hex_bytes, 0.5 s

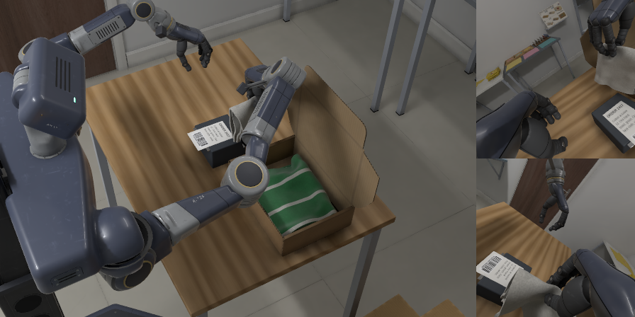R 46 1151 1242, -7 99 13, -40 -15 90, 5, tips 15 27 124, 23 47 125, 4 48 126, -13 47 122, -28 49 109. L -116 1167 1402, 14 98 -17, -95 8 -31, 31, tips 15 -24 125, 21 -70 125, 4 -70 125, -12 -70 121, -27 -72 109. Base. Camera 1380, 0 75 66, 100 0 0

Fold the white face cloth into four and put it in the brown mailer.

80A81F806800800800FFF8008008008008008008008008008008008008008008007E180D801800800800AE980080080080080080080080080080080080080080080081978F806
